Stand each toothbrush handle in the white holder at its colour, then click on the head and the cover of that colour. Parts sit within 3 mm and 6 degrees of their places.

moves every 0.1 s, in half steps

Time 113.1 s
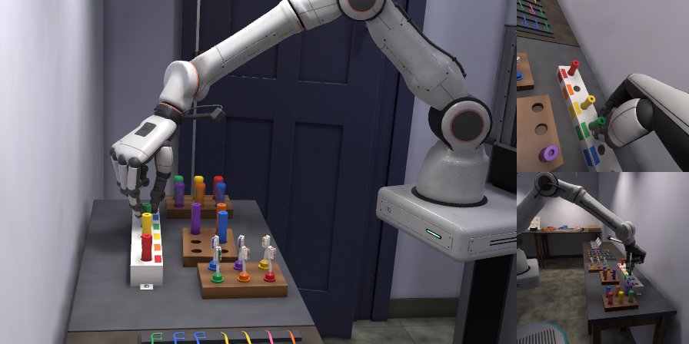C516 R448629600500600500435500424008t521544677i522583678m509564589r486561580l469559572e555513630

R503498500t501498500i500503500
R503482500t501493500i499511500m500499506r500497504l501497503
R504468501t500490500i499514500r500496505l501497505
R521450505t500493500m500499511r500498509l501497508
R543442512m499500506r500499506l501499506
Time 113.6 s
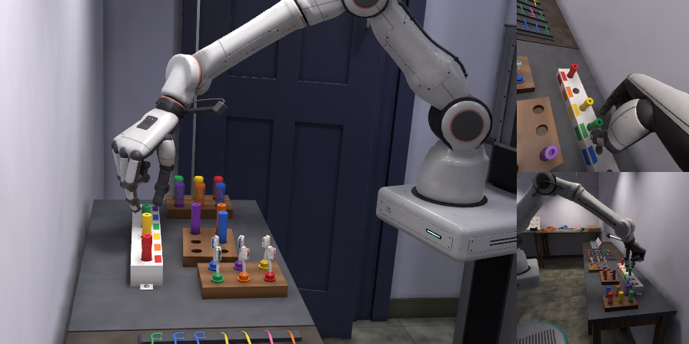C516 R449624601500600500435500424024t521534677i522597678m509562596r486558585l469556578e559510630

R570458519m499502505l501499504
R590484523m500500503r500500503l500500502
R589502520m500500503r500500503l500500503
R579508518m500500503r500500503
R555512513m500500503r500500503l501500502
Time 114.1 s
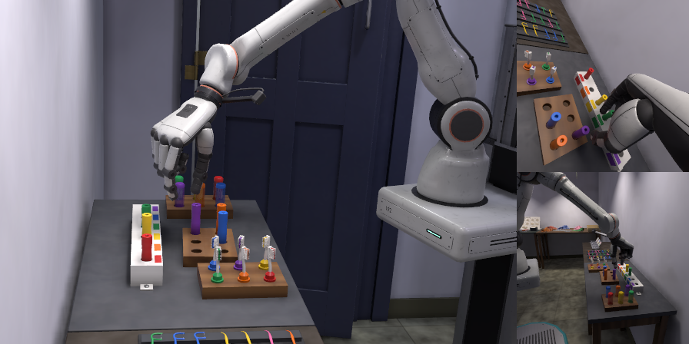C516 R470619606499600500435499424025t521534677i522599678m509563603r486557592l469555583e575499632

R534512508
R516508505m500499502
hold
hold
hold
